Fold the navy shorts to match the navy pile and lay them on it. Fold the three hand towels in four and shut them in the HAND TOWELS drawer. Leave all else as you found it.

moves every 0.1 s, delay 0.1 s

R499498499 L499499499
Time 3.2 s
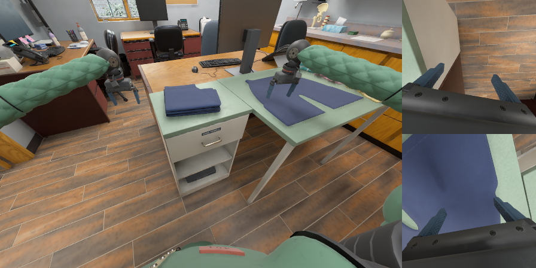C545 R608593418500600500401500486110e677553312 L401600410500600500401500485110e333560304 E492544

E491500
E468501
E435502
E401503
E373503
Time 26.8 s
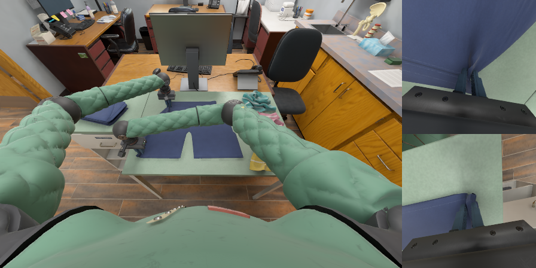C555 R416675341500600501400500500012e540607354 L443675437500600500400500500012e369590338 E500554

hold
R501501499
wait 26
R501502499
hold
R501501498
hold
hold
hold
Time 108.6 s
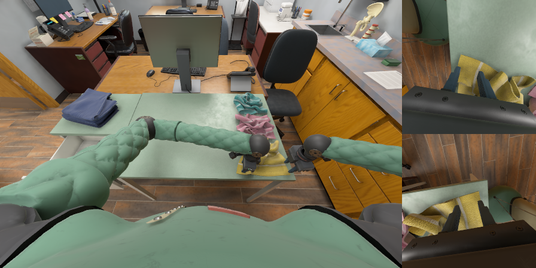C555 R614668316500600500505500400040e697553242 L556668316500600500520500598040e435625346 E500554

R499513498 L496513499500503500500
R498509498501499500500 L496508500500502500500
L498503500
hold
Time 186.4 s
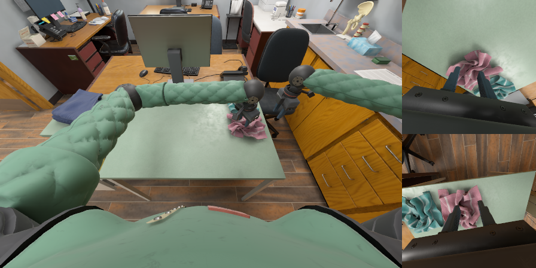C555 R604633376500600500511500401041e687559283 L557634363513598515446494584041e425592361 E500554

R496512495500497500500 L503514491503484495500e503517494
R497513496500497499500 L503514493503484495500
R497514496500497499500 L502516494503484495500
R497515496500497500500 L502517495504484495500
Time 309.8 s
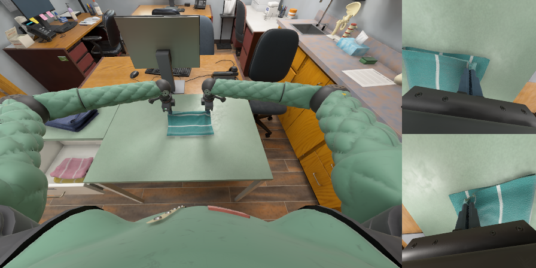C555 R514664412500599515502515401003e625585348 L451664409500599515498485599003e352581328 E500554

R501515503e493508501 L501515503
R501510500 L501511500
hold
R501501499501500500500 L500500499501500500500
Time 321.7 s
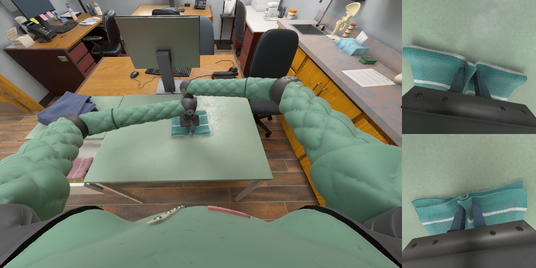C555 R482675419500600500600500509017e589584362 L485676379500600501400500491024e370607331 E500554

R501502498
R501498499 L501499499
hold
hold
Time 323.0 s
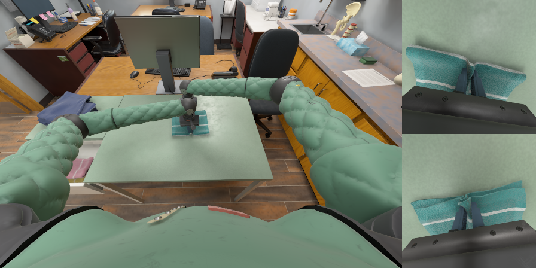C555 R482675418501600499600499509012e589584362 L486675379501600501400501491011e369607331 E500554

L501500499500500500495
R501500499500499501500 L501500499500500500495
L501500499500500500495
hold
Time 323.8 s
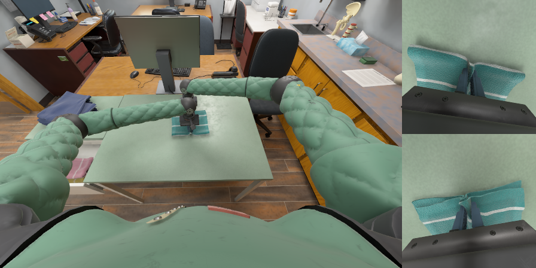C555 R482673418500600500600500509011e590584361 L485673379501600501400501491008e369606331 E500554

R502464498500501500500 L500465498499501501500
R501458497500503500500e501482504 L499458497499503501500e499481509
R500455497500506500500e501480504 L497455497499506501500
R500452496500508500500e500481504 L491453496500508500500
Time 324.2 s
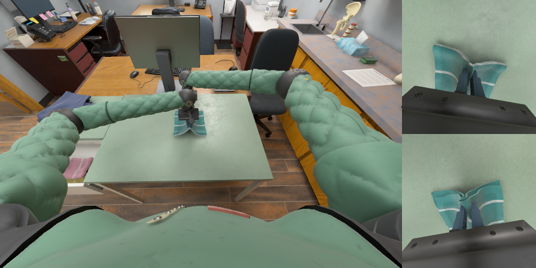C555 R482659417500600500600500505011e593577362 L485659378500600500400500494008e368601333 E500554

R500454495500510500500e501483503 L486454495500510500500
R499459493500511500500 L482459494500511500500
R498467492500511500495 L480467493499512501500
R497478491500512501495 L479478493500513501500
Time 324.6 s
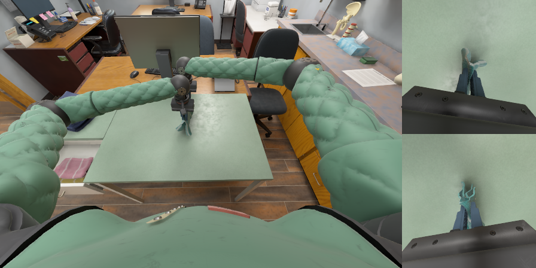C555 R482641415500600500600500490009e596568363 L478641376500600500400500508008e362591333 E500554

R496487490500514501495 L478488493500514501500
R495493488500515501500 L476493491500515501500
R492493486500515501500 L473493491500516502500
R490493483501515501500 L471493490500516502500
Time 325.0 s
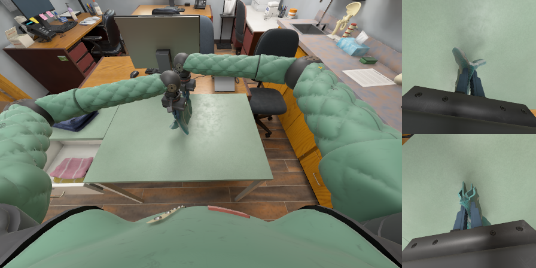C555 R479636411499600501596501471009e597566363 L468636373499600501404499528008e353585328 E500554

R488493481501516501500e491502502 L469493489500516501500e477487481
R486494479501516501500e490502502 L467494488500516501500e474487477
R484495478500516501500e488504502 L466495489501516501500e476488476
R483496477500515501500 L466496489501515502500e477490475
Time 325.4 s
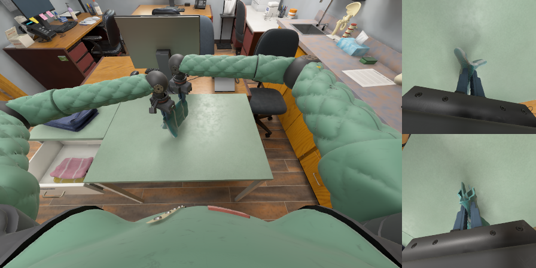C555 R474634404498600502587503451009e596566364 L455634369498600501413497549008e343580319 E500554

R483497478500515501500 L466496490500515502500e476490474
R482497478501516502500 L465497490500515501500e477489472
R481498477501516502500 L464497490500516501500
R481497477501516501500 L464497491501516502500
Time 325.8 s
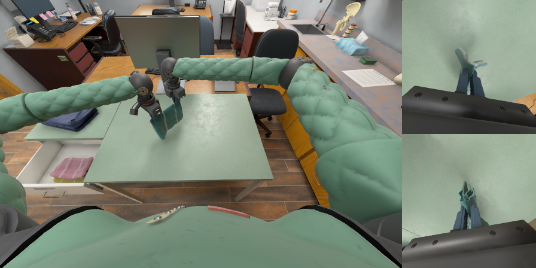C555 R466634395497600504574505433009e592568365 L440634365497600503425496566008e332574307 E500554

R480499477501516501500 L465498491502515502500
R478499478502516501500 L464499492502515501500
R476499477502515501500 L463499492502515501500
R474499476502515501500 L461499492502515501500
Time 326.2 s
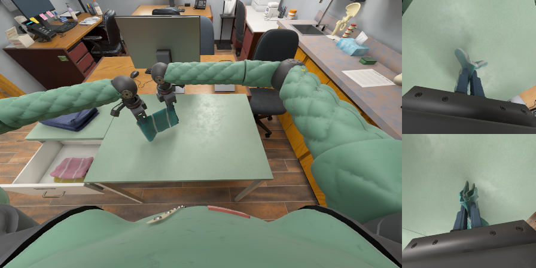C555 R457634386496600506558507419009e585570366 L425633363496600506442493581008e323570293 E500554

R472499477502515501500 L462499492502515502500
R470499476503515501500 L461499493502515502500
R468500475503515501500e463507501 L461499493502515501500
R466501474503515501500e461507500 L459500493503515501500
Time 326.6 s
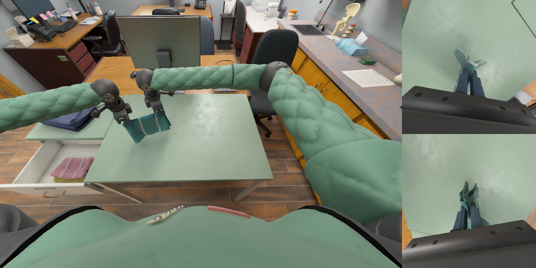C555 R445634376497599510540511409009e575573367 L409634360496599510460489591008e316564276 E500554

R464501474502516501500e458508499 L458500493503515501500
R463501473502516501500 L458501493502515501500
R463501474503515502500 L459501493502515502500
R465501475503513502500 L462501494503514502500
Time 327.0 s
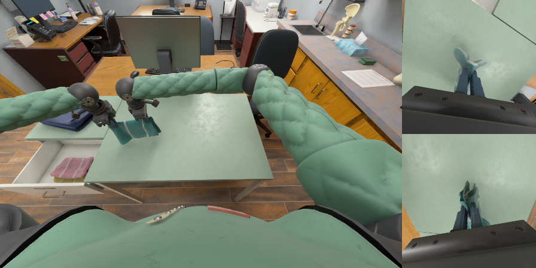C555 R430635366499599514519514403009e559575367 L391635358498599514480486597008e311558259 E500554

R469501478502512501500 L466500495502512501500
R476500483501510501500 L474500496502509501500
R484500488501507501500 L483500497501507501500
R493499494 L492499499
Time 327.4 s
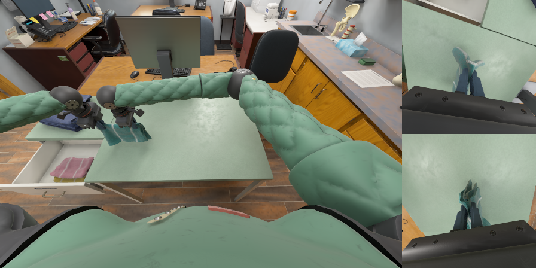C555 R418636358500599517504517401009e545578365 L378636356499599517496483598008e310553246 E500554

hold
R502498499500501500500
hold
hold
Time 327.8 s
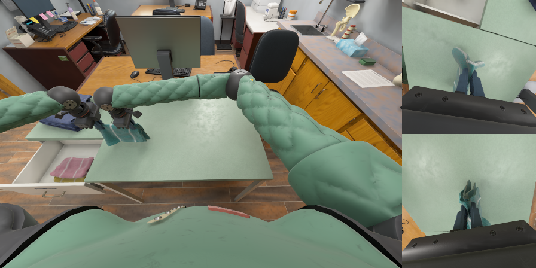C555 R416636357500599517502517401009e542579364 L377636356499599517498483599008e309552245 E500554

hold
hold
hold
hold
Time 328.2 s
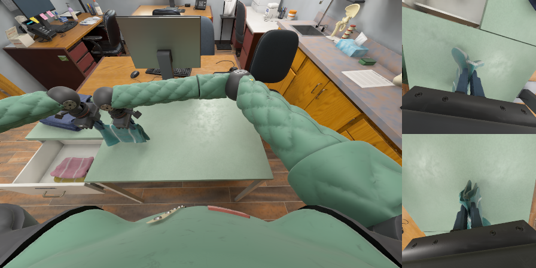C555 R416636357500599517502517401009e542579364 L377636356499599517498483599008e309552245 E500554

hold
R501498499
B500501500
B500504500
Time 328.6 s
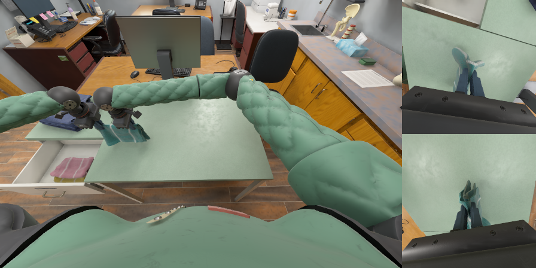C555 R416636357500599517502517401009e542579364 L377636356499599517498483599008e309552245 E500554

B500507500
R500499499 B500511500
B500515500
B499519500
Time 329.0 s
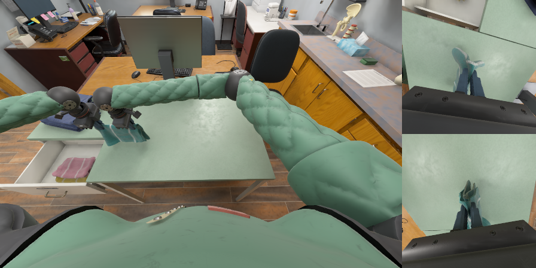C555 R415636357500599517502517401009e542579364 L376636356499599517498483599008e309552244 E500554

B499523500
L501498498 B499526501
B500529501
B500531500
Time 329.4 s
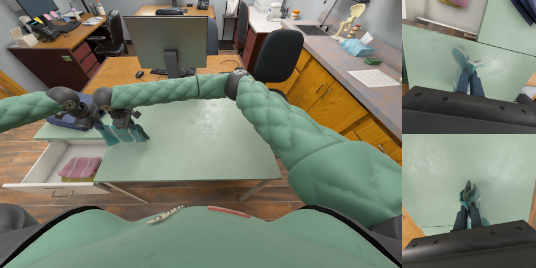C555 R416636357500599517502517401009e543579364 L376636356499599517498483599008e310552244 E500554

B499535500
B499537501
B499539501
B499540501
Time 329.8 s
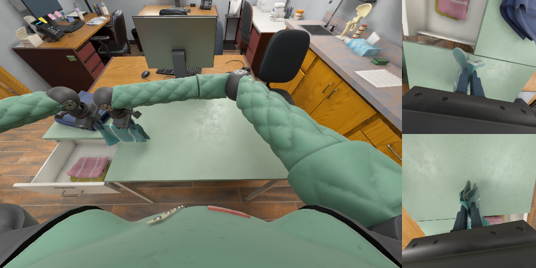C555 R416636357500599517502517401009e543579364 L376636356499599517498483599008e311552244 E500554

B499542501
B499544500
B499545500
B499545501
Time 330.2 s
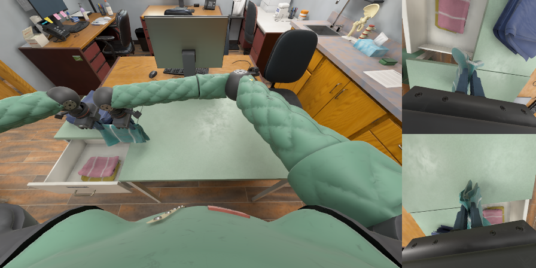C555 R416636357500599517502517401009e544579364 L376636356499599517498483599008e311552244 E500554

B499546501
B499546501
B499545501
B499545501
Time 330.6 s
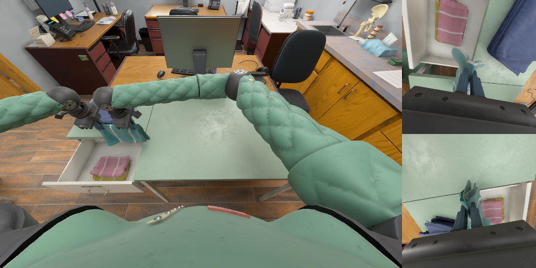C555 R416636357500599517502517401009e544579364 L377636356499599517498483599008e312552245 E500554

B499544500
B499542500
B500540501
B500539501
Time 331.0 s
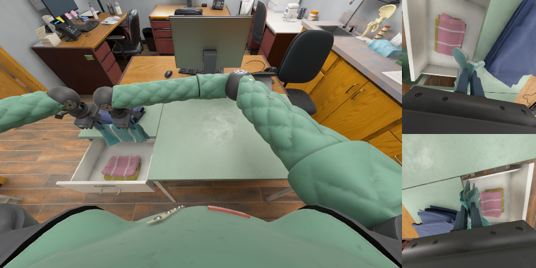C555 R416636357500599517502517401009e544579364 L377636356499599517498483599008e312552245 E500554

B499537500
B499533500
B499530501
B500528501
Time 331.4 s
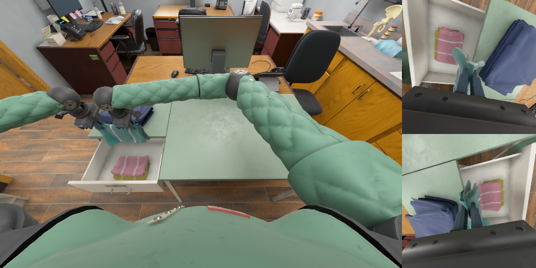C555 R417636357500599517502517401009e544579364 L377636356499599517498483599008e311552245 E500554

B500524500
B500521500
B499518500
B499514500
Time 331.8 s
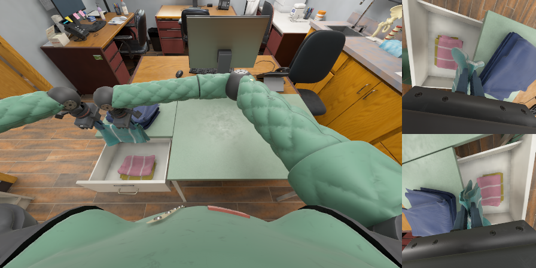C555 R417636357500599517502517401009e544579364 L377636356499599517498483599008e311552245 E500554

B500510500
B500506500
hold
hold
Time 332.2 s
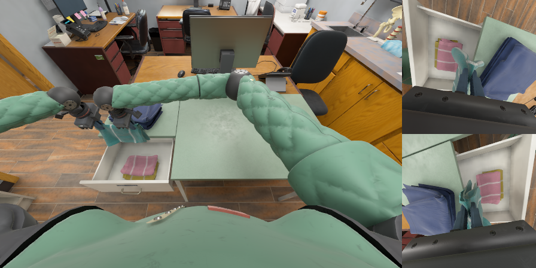C555 R417636357500599517502517401009e543579364 L377636356499599517498483599008e310552245 E500554

hold
hold
hold
hold
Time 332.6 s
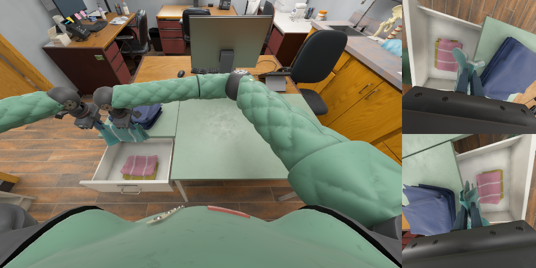C555 R416636357500599517502517401009e542579364 L377636356499599517498483599008e309552244 E500554

L501498499
hold
hold
hold
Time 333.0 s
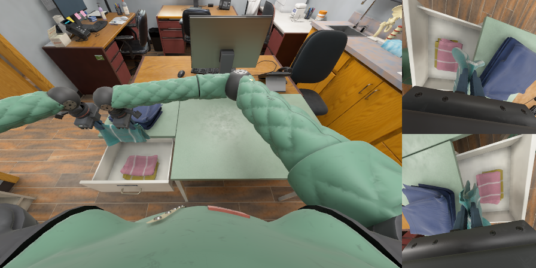C555 R416636357500599517502517401009e542579364 L377636356499599517498483599008e309552245 E500554

hold
hold
hold
hold
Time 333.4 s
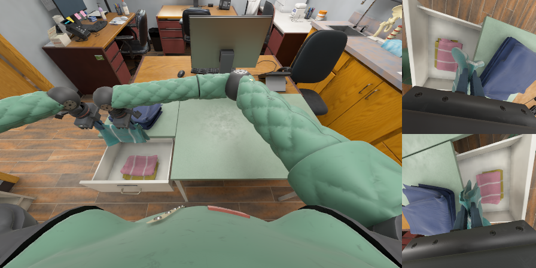C555 R416636357500599517502517401009e542579364 L377636356499599517498483599008e309552245 E500554

hold
hold
hold
hold
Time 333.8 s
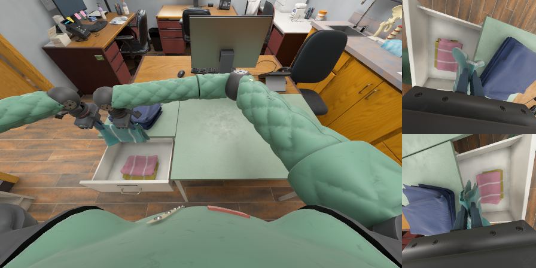C555 R416636357500599517502517401009e542579364 L377636356499599517498483599008e309552245 E500554

hold
hold
hold
hold
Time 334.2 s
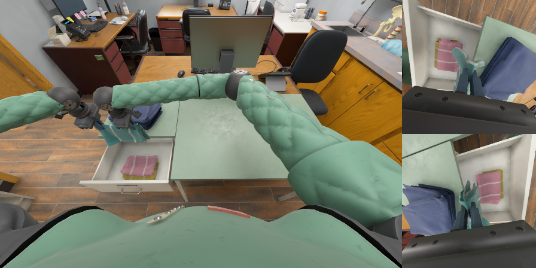C555 R416636357500599517502517401009e542579364 L377636356499599517498483599008e309552245 E500554

hold
hold
hold
hold
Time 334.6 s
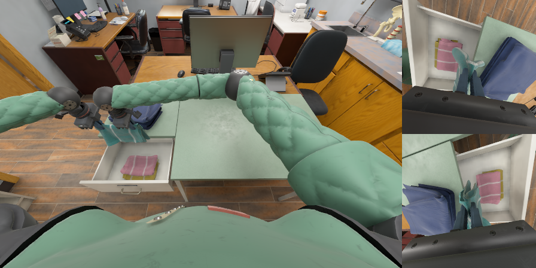C555 R416636357500599517502517401009e542579364 L377636356499599517498483599008e309552245 E500554

hold
hold
hold
hold
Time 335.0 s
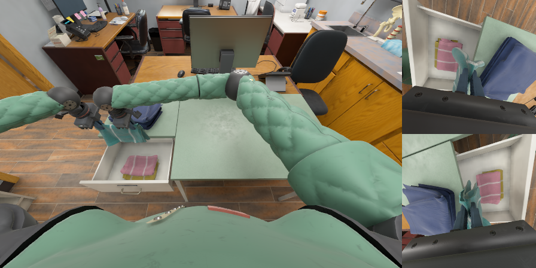C555 R416636357500599517502517401009e542579364 L377636356499599517498483599008e309552245 E500554

hold
hold
hold
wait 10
R502502494 L501503494
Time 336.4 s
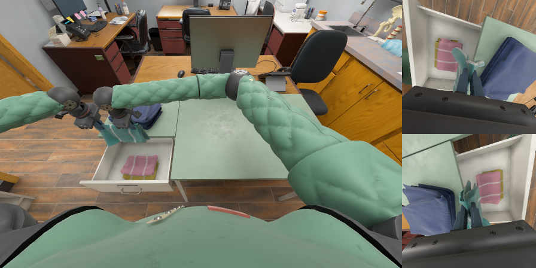C555 R416636357500599517502517401009e542579364 L377636356499599517498483599008e309552245 E500554

R502507488 L501508488
R502514482500501500500 L501514483500501500500
R501518479 L501518481
R502523478499501500500 L501523480499501500500
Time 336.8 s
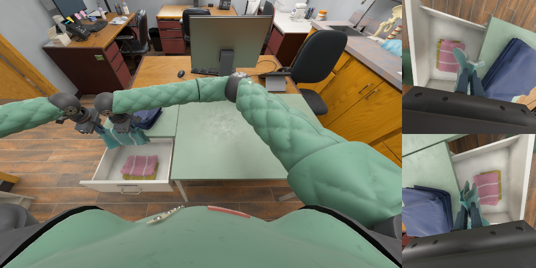C555 R416641352500599517502517401009e541581364 L377641351499599517498483599008e309551242 E500554

R502525482 L501525483
R502528487501502500500 L501529486501501500500
R502529491504501500500 L501530491503501500500
R501531494505501500500 L501531494505501500500
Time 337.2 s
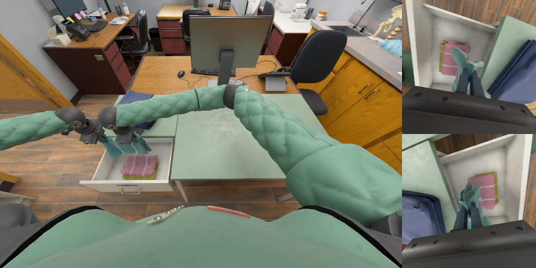C555 R417652346500598517501517402009e540588361 L377652345500599517498483598008e309551240 E500554

R501532495506501501500e492512494 L501532495506501500500
R501530498508501501500 L500530498508501501500
R501526501510500500500 L501527501510500501500
R501523505512500500500 L501523505512500501500
